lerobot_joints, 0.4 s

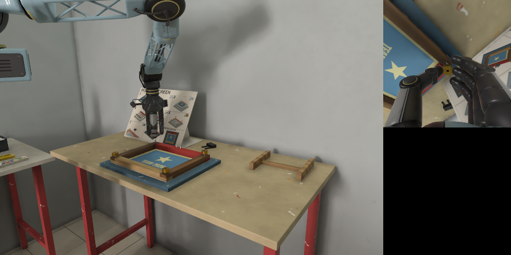R joints 25 83 60 107 86 -55 -162, 644 230 97, 4 8 -100, 44 90 9, 20, tips 0 -21 176, 30 16 177, 0 22 178, -30 18 177. Torso joints 789. Camera 168 -948 433, 48 84 -25, 86 -50 -2
{"j1.pos": 25.1, "j2.pos": 83.2, "j3.pos": 60.4, "j4.pos": 107.2, "j5.pos": 86.1, "j6.pos": -54.9, "j7.pos": -162.1, "grip.pos": 13, "thumb_x.pos": 0.0, "thumb_y.pos": -21.5, "thumb_z.pos": 175.9, "index_x.pos": 30.3, "index_y.pos": 15.8, "index_z.pos": 177.4, "middle_x.pos": 0.0, "middle_y.pos": 22.0, "middle_z.pos": 178.3, "ring_x.pos": -30.3, "ring_y.pos": 18.1, "ring_z.pos": 177.3, "t1.pos": 788.6}

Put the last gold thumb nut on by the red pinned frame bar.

{"j1.pos": 24.7, "j2.pos": 83.9, "j3.pos": 59.7, "j4.pos": 106.5, "j5.pos": 85.6, "j6.pos": -54.5, "j7.pos": -162.7, "grip.pos": 3, "thumb_x.pos": 0.0, "thumb_y.pos": -17.2, "thumb_z.pos": 175.2, "index_x.pos": 30.3, "index_y.pos": 15.4, "index_z.pos": 177.4, "middle_x.pos": 0.0, "middle_y.pos": 14.4, "middle_z.pos": 176.4, "ring_x.pos": -30.3, "ring_y.pos": 16.8, "ring_z.pos": 177.4, "t1.pos": 788.6}
